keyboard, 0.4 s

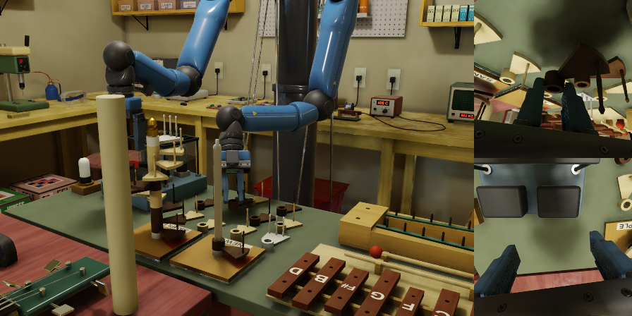R -296 276 1150, 0 100 0, 87 0 -49, 94. L -9 402 1078, 5 80 -59, 100 0 9, 27. Camera 461, 0 26 96, 100 0 0

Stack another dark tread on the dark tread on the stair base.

L> d9 r80 s46 e12 x8
